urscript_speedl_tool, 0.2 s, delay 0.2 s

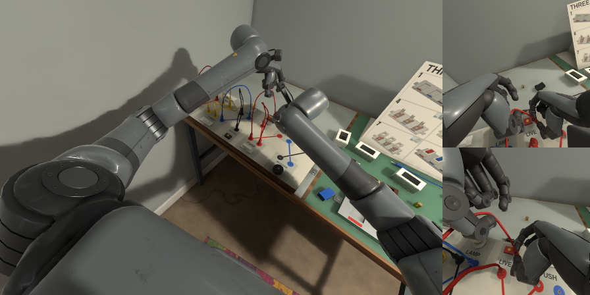R 209 454 502, -47 84 28, 71 16 69, 0, tips 16 34 107, 25 54 109, 6 45 63, -13 42 57. L 193 365 534, 26 93 -24, -60 -4 -80, 10, tips 17 -28 108, 26 -64 109, 6 -44 75, -13 -40 66. Base. Head 28 52. Camera 1333, 0 79 62, 100 0 0

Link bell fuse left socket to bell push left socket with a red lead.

speedl(in_tool([0.000, -0.004, -0.005, 0.03, 0.03, 0.01]), a=5) # right
rq_move(255) # right
set_thumb([0.000, 0.000, 0.000]) # right
set_index([0.000, 0.000, 0.000]) # right
set_middle([0.000, 0.000, 0.000]) # right
set_ring([0.000, 0.000, 0.000]) # right
speedl(in_tool([0.019, 0.000, -0.087, 0.00, 0.00, 0.00]), a=5) # left
rq_move(228) # left
set_thumb([0.000, 0.000, 0.000]) # left
set_index([0.000, 0.000, 0.000]) # left
set_middle([0.000, 0.000, 0.000]) # left
set_ring([0.000, 0.000, 0.000]) # left
set_base([0.000, 0.000, 0.00])
set_head([0.00, 0.00])
